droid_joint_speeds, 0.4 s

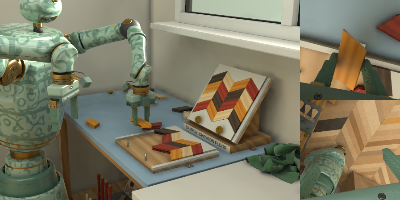R joints -4 115 21 118 142 -98 64, 417 -382 215, 0 0 -100, 0 -100 0, 110. L joints 122 14 -125 93 129 -70 47, 515 66 70, 0 0 -100, 67 75 0, 43. Torso joints 233. Base. Camera 983 -1420 628, -27 92 -29, 96 28 0

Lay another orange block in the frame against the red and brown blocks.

[0.02, 0.00, 0.00, 0.00, 0.01, -0.01, 0.00, 0.00, -0.21, -0.23, 0.08, -0.60, 0.17, -0.18, 0.95, 0.73, -0.004, 0.000, 0.000, 0.000]
